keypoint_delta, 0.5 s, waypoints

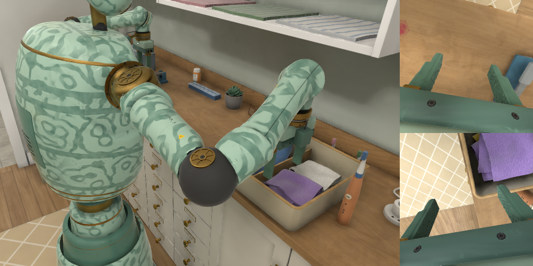R 208 417 593, 0 100 0, 81 0 58, 90. L -236 433 1359, 0 100 -1, -58 1 82, 70. Base. Camera 600, 2 49 87, 100 -3 0

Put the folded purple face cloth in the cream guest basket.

R495499494501501501501500500 L500500500 B500500500
